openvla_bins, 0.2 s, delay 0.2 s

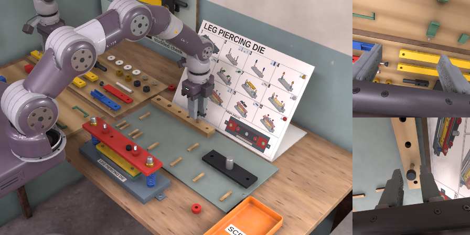R 66 -19 1448, 1 80 60, 71 -43 56, 30. L -402 -210 1550, 1 79 62, -71 -43 56, 94. Base. Camera 934, 0 -79 -61

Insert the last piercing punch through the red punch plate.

128 128 128 128 128 128 1 128 128 128 128 128 128 255 128 128 128
